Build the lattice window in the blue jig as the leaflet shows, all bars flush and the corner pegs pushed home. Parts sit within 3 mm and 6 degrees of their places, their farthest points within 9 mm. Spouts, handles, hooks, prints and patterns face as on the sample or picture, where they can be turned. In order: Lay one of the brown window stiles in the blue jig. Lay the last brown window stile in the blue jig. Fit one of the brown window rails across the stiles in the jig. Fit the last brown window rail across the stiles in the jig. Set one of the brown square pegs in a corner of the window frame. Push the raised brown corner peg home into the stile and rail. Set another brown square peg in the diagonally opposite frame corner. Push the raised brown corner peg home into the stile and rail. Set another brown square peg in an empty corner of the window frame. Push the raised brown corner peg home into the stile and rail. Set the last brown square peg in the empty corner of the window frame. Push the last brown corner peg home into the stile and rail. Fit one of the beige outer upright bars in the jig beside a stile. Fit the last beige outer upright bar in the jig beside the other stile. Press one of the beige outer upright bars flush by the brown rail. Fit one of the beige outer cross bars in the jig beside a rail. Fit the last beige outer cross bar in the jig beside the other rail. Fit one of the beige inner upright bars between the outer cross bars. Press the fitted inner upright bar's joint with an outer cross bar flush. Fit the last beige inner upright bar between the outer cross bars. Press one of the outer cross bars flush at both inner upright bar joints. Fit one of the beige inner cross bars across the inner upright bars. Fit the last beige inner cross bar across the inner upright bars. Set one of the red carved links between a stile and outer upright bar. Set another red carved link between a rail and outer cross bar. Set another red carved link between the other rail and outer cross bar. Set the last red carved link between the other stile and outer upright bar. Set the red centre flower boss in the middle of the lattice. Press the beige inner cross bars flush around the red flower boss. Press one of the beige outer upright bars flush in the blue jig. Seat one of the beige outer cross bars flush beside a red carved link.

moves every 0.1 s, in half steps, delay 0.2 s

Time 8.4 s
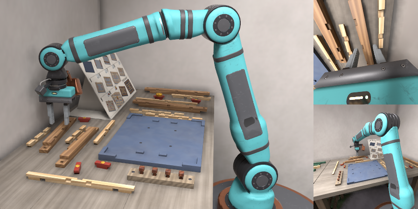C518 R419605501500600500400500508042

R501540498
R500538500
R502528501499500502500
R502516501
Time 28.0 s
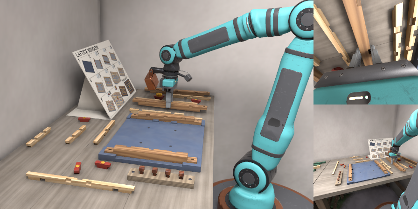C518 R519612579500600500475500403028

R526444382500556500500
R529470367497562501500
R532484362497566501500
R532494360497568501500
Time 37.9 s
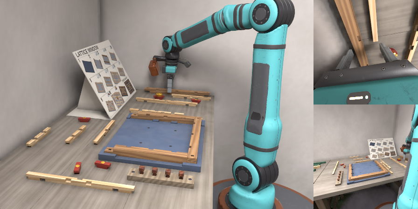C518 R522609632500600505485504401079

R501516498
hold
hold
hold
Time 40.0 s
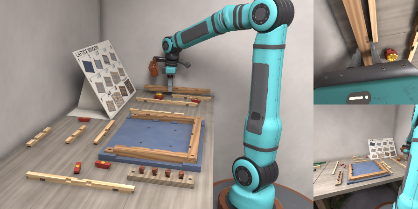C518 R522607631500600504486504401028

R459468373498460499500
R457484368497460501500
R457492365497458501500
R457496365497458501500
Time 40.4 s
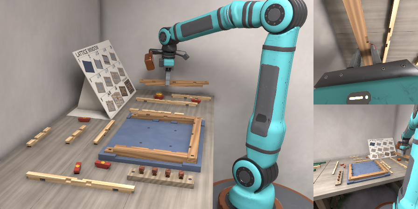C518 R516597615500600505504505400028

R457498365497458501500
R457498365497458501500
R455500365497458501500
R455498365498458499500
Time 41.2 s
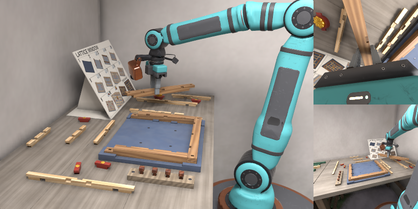C518 R501596571499600503550503413028

R457498365496458498500
R457498365498458499500
R457498365498458499500
R456500367498458499500
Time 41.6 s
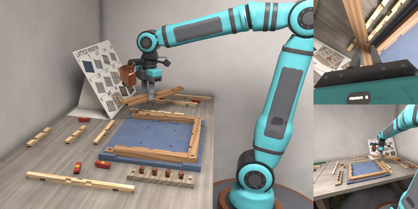C518 R493596549499600502569502428028

R456500367498458499500
R454500366498458499500
R455500365498458499500
R457500365498458499500
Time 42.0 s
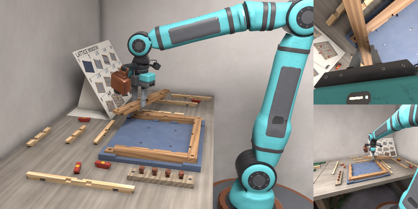C518 R487596530499600502583501444028

R457506370498458499500
R459512378497462501500
R470528410498472499500
R482538445498484499500
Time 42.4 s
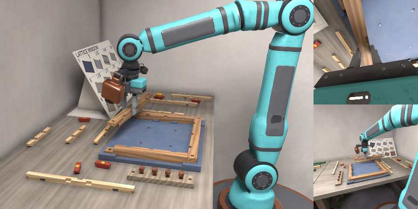C518 R478596505500600501595501469028

R493534477498492499500
R497520492
R500506500
hold
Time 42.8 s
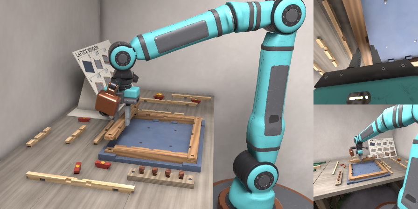C518 R474602493500600500598500481028

hold
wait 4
R503498504
hold
hold
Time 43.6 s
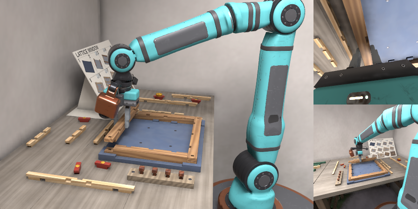C518 R474603493500600500598500482028

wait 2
R501498498
R501502498
R501504498
R502508501
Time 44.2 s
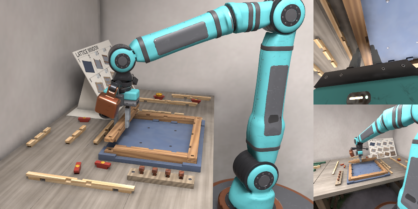C518 R474603494500600500598500482028

R502510501
R502512501
R502512501
R502512501
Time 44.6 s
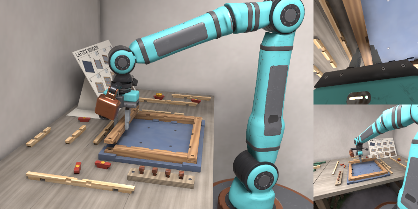C518 R474604493500600500598500482028

R502512501
R502512501
R500512500
R500510500
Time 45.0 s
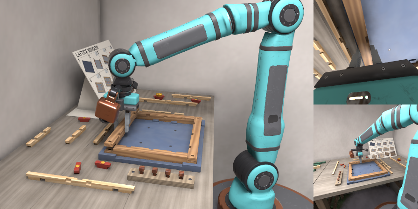C518 R474607493500600500598500482028

R502512501
R502512501
R504512502
R502510501
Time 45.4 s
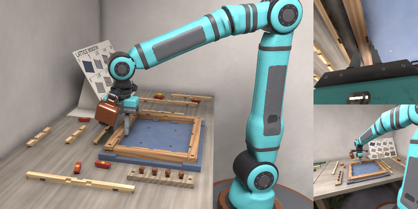C518 R474609493500600500598500482028

R502508501
R502510501
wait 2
R502504501500500500510
R502498501
hold
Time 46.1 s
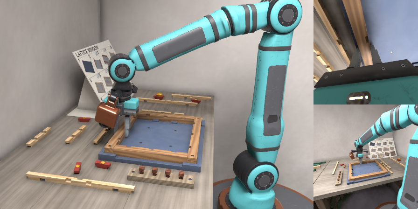C518 R474611493500600500598500482028

hold
hold
hold
hold
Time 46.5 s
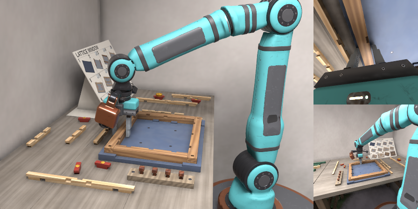C518 R474611493500600500598500482038

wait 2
R503472499
R504448495
R512428470
R522430442
R532446411
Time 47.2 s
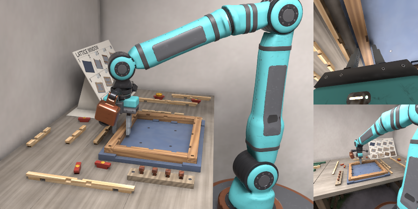C518 R474607493500600500598500482038

R539462392500500500490
R543478383
R543488379
R546496378
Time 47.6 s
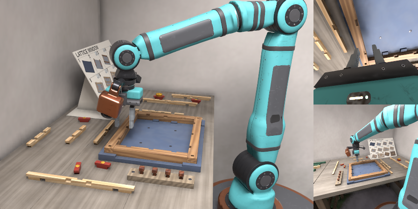C518 R478598481500600500598500482035

R544500377
R546502378498498499500
R543502379
R543506383
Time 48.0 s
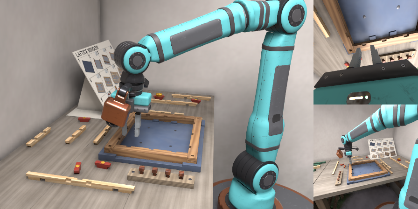C518 R485597461500600501598500482028

R540512390
R530526419
R519536451
R510530480
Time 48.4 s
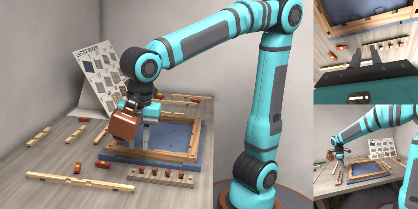C518 R492598441500600501598500483028

hold
hold
hold
R501510503500502500500
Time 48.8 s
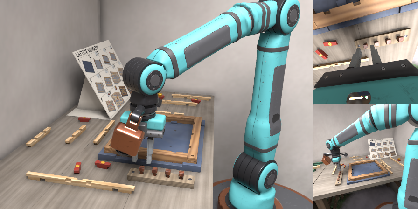C518 R494603435500600500598500482028

R501522503
R501530503
R502530501
R502522501
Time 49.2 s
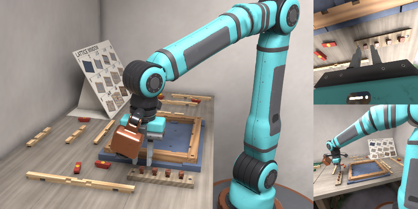C518 R494605435500600500598500482028

R502512501
R502504501
hold
R502498501499500502472
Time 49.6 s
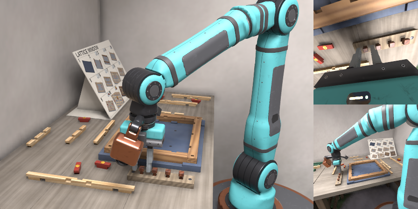C518 R494609434500600500598500482028

hold
hold
hold
hold
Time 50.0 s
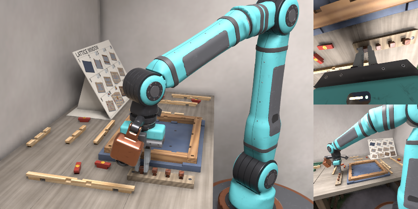C518 R494609434500600500598500482013

hold
R503472504
R499446506
R486418520
R469410536
R446424561
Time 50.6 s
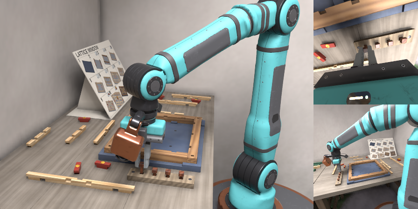C518 R494604435499600500598501482013

R429446581
R417470593
R414490598
R415504597
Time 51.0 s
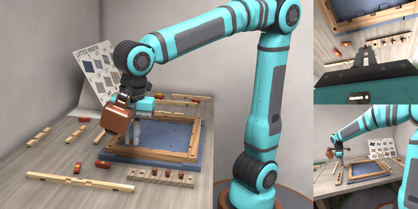C518 R485593445500600499598500482013

R423518589
R444532564
R469542536
R489536514
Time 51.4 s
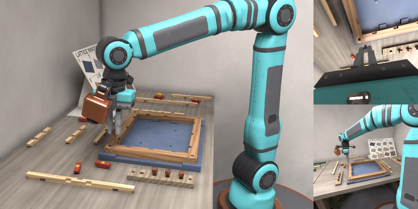C518 R471594460500600499598500482013

hold
hold
R504500502500500500500
hold
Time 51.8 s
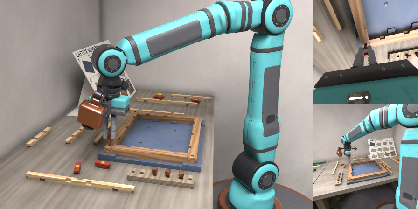C518 R468599463500600500598500482013

hold
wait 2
R502500501
R501502503
R501506503
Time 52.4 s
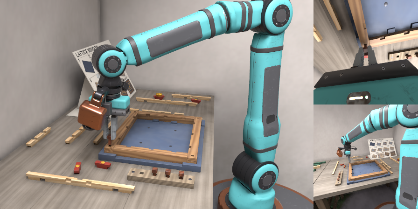C518 R468599463500600500598500482013

R501508503
R502510501
R502510501
R502510501
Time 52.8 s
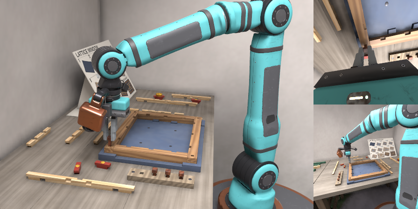C518 R468601463500600500598500482013

hold
hold
hold
R502500501500500500511
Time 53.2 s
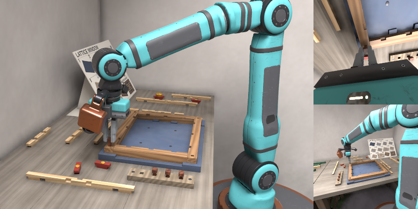C518 R468602463500600500598500482013

R502498501
hold
hold
hold
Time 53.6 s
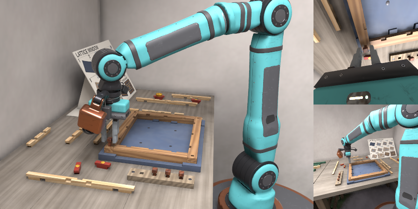C518 R468602463500600500598500482024

hold
R503480504
R503466504
R503466504
hold
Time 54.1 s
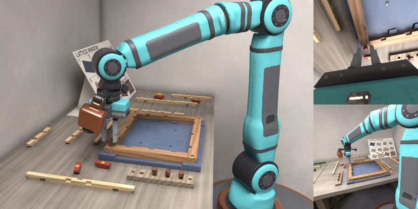C518 R468601463500600500598500482024

hold
hold
R502496501500500500476
hold
hold
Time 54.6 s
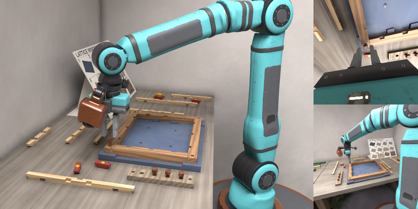C518 R468598463500600500598500482024

hold
R502502501
R502508501
R502514501
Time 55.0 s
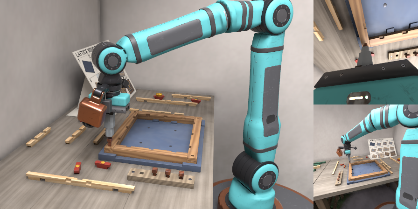C518 R468598463500600500598500482000

R502518501
R501518503
R499518502
R499520502
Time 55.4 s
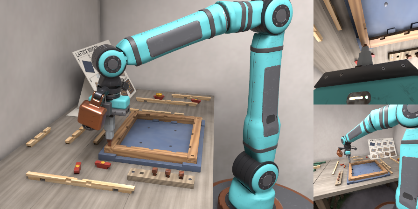C518 R468600463500600500598500482000

R501520498
R504520500
R506520501
R505520503
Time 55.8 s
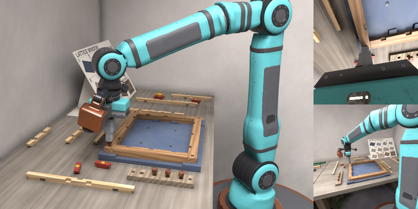C518 R468602463500600500598500482000

R502520505
R500520504
R498524504
R499528502
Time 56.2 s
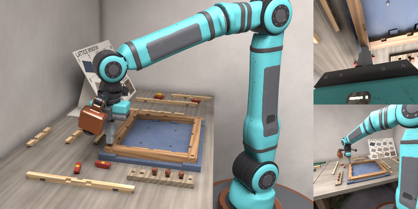C518 R468603463499600500598501482000

R499532502
R502534501
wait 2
R502508501
R506484496
R532466476
R563454448
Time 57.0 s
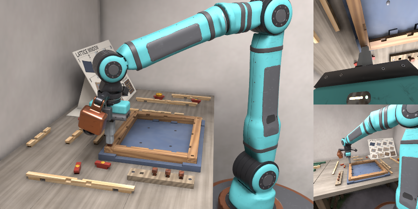C518 R468603463499600500598501482000

R591458427
R601474416500498500500
R605490413
R605496413498498499528
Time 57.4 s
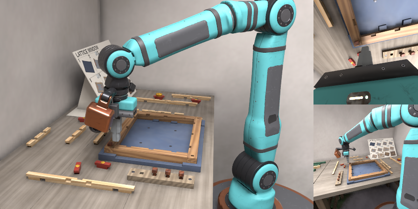C518 R476598456500600500598500482000

R603502412
R598510418
R572524439
R547534463
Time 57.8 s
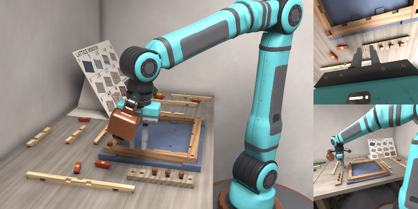C518 R491597443500600500598501483023

R520530485
hold
R503504499500500500500
R502498501
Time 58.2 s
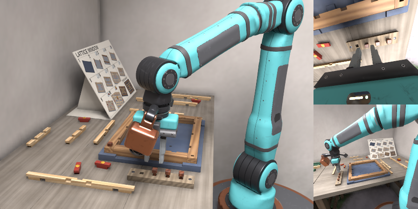C518 R502602433500600500599500483028

hold
hold
hold
R502502501500510500500
R502506501500518500500
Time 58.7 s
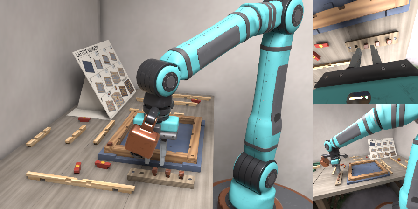C518 R502603433500600500599500483028

R502514501
R502518501500510500500
R502522501
R502524501
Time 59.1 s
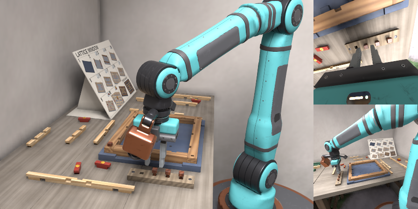C518 R502604433500600500597500475028

R501520503
R501514503
hold
hold
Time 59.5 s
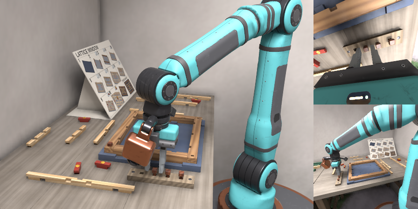C518 R502608433500600500597500474028

hold
R504498502500500500472
hold
hold
hold
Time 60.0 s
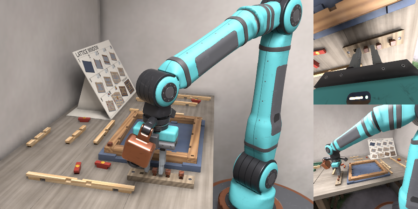C518 R502609433500600500597500474028

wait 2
R501468503
R503440508
R516414532
R529412563500498500500
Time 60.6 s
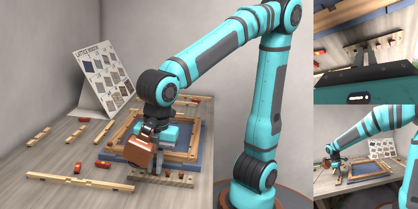C518 R503609433500600501597500474013

R543428594
R552450617500498500500
R556474627500498500500
R559486631500496500500
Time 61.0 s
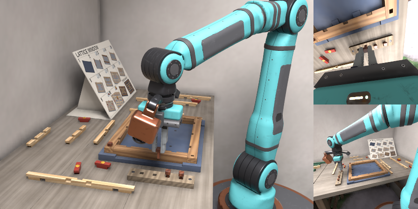C518 R506595441500600500597500475013

R558494633
R558498633
R558498633502498501500
R559498631502496501500
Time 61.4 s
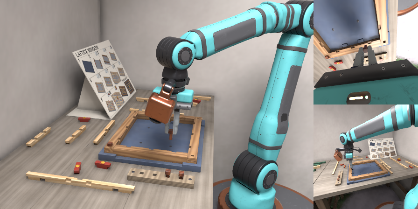C518 R515592462500600499597500477013

R559498631
R559500631
R558500633503498499500
R559500631
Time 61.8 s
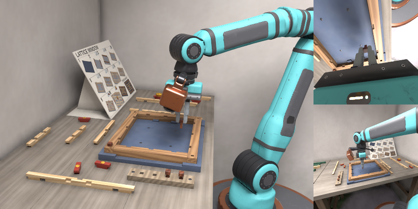C518 R525592484500600499598500479013

R556500627503496499500
R554502622
R550506613
R546510607502498501500
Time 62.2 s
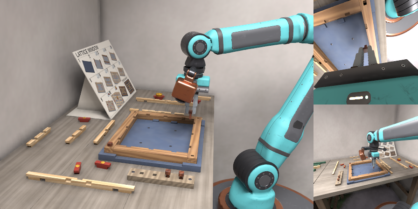C518 R533592503500600499598500480013

R539518593
R529532568503498499500
R516540541
R506534519
